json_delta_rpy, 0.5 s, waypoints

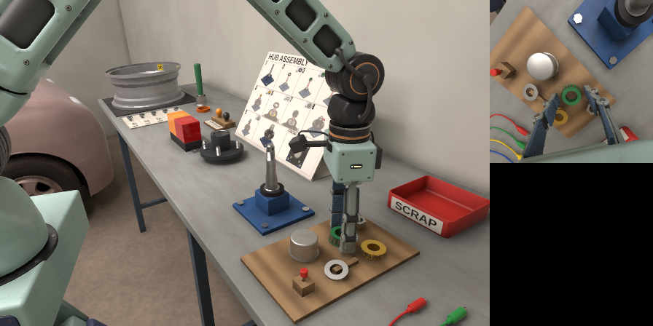R 556 44 30, 0 0 -100, 20 98 0, 60. Camera 301 -425 415, 16 89 -42, 98 -20 -6

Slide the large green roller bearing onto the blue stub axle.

{"arm": {"position": {"x": 0.0, "y": 0.0, "z": 0.2}, "grip": 0.26}}
